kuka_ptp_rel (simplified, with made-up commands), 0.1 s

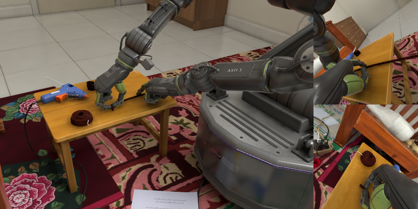R joints 12 41 -41 88 11 -45 50, 457 -280 236, 0 0 -100, 100 -7 0, 0, tips 18 36 107, 19 53 108, 6 45 63, -10 43 56, -22 41 51. L joints 27 -8 -90 58 -24 -22 62, 325 -249 227, 19 -29 -94, -49 80 -35, 0, tips 32 -78 95, 29 -110 121, 5 -40 64, -10 -37 59, -22 -37 55. Torso joints 10. Camera 727 420 711, -45 -72 -52, -85 52 2

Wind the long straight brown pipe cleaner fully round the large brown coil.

; hold
